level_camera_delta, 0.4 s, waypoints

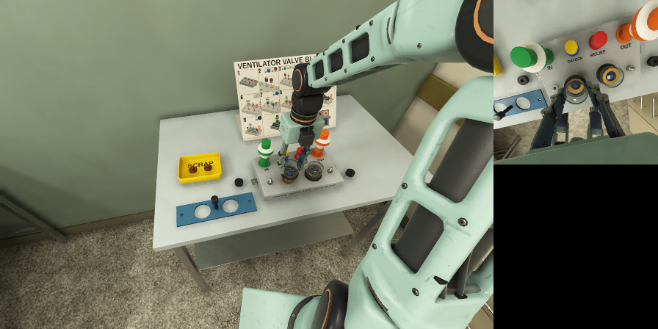R 139 502 439, 0 100 0, 97 0 22, 49. Base. Camera 611, 0 75 66, 100 0 0

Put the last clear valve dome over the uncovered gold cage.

R500505500500500500494 B500500500
